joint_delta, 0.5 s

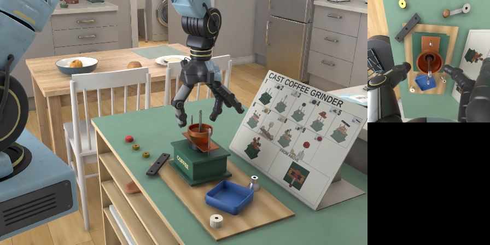R joints -17 36 -4 106 4 39 23, 687 157 975, 0 0 -100, 98 -21 0, 78, tips 0 -56 176, 30 122 159, 0 46 178, -30 123 158. Torso joints 565. Camera -69 -703 1445, 58 71 -39, 78 -63 0

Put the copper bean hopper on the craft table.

R501504498499503497505510t500499500i500504497m500509500r500502499
